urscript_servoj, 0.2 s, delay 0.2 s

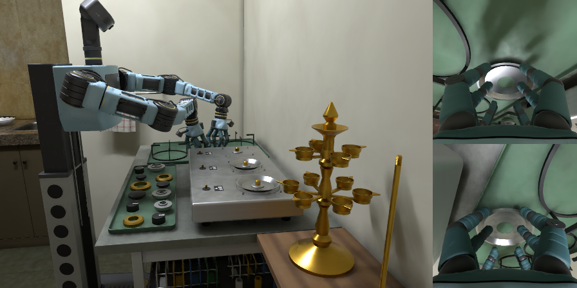R joints 67 -12 -84 69 -123 83 132, 430 170 905, 15 12 -98, -61 79 0, 46, tips 19 -31 131, 19 31 131, -19 30 131, -19 -30 131. L joints 83 43 -97 74 -81 81 -23, 521 245 906, -17 -13 -98, 62 -79 0, 45, tips 18 31 131, 19 -30 131, -19 -30 131, -19 30 131. Torso joints 737. Base. Camera 450 -1253 1302, 5 97 -25, 100 -5 -2
servoj([1.1644, -0.2079, -1.4619, 1.2057, -2.1407, 1.4518, 2.3025]) # right
rq_move(151) # right
set_thumb([0.019, -0.031, 0.131]) # right
set_index([0.019, 0.031, 0.131]) # right
set_middle([-0.019, 0.030, 0.131]) # right
set_ring([-0.019, -0.030, 0.131]) # right
servoj([1.4435, 0.7504, -1.6982, 1.2919, -1.4059, 1.4166, -0.3944]) # left
rq_move(153) # left
set_thumb([0.018, 0.031, 0.131]) # left
set_index([0.019, -0.030, 0.131]) # left
set_middle([-0.019, -0.030, 0.131]) # left
set_ring([-0.019, 0.030, 0.131]) # left
set_torso([0.737])
set_base([0.000, 0.000, 0.0000])

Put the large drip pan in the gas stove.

servoj([1.1396, -0.2154, -1.4873, 1.1732, -2.1608, 1.4097, 2.2863]) # right
set_thumb([0.019, -0.030, 0.131]) # right
set_middle([-0.019, 0.031, 0.132]) # right
set_ring([-0.019, -0.031, 0.132]) # right
servoj([1.4102, 0.7319, -1.7061, 1.2678, -1.4209, 1.3746, -0.3941]) # left
rq_move(152) # left
set_ring([-0.019, 0.031, 0.131]) # left
set_base([0.000, 0.000, 0.0002])
